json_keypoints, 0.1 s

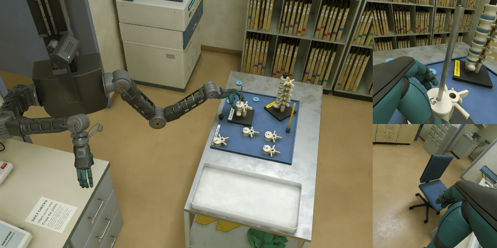R 592 72 326, 3 2 -100, 99 -12 3, 96, tips 15 -12 123, 21 106 124, 4 106 125, -13 107 122. L 112 884 105, 40 49 -77, 77 -64 -1, 68, tips 15 -5 124, 24 -88 126, 6 -88 125, -10 -40 63. Base. Camera 1598 290 1604, -68 13 -72, 21 98 -2
{"right": {"points": [588.0, 69.0, 445.9, 534.0, 78.5, 324.4, 649.2, 65.2, 327.6], "thumb": [15.0, -12.0, 123.1], "index": [21.1, 105.7, 124.2], "middle": [4.0, 106.3, 125.3], "ring": [-12.5, 106.7, 121.6]}, "left": {"points": [64.5, 824.4, 197.4, 146.1, 855.4, 104.0, 78.6, 911.8, 105.2], "thumb": [15.2, -5.0, 124.3], "index": [24.2, -88.2, 125.9], "middle": [6.2, -87.8, 125.4], "ring": [-10.2, -40.2, 62.8]}, "base": [0.0, 0.0, 0.000]}

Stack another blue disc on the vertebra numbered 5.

{"right": {"points": [587.9, 68.8, 446.0, 533.9, 78.3, 324.5, 649.1, 65.0, 327.7], "thumb": [14.9, -12.0, 123.1]}, "left": {"points": [59.3, 818.1, 202.5, 140.9, 849.1, 109.1, 73.3, 905.5, 110.2], "thumb": [15.3, -4.9, 124.3], "index": [24.2, -87.9, 125.9], "middle": [6.1, -88.8, 125.4], "ring": [-10.2, -40.2, 64.8]}}
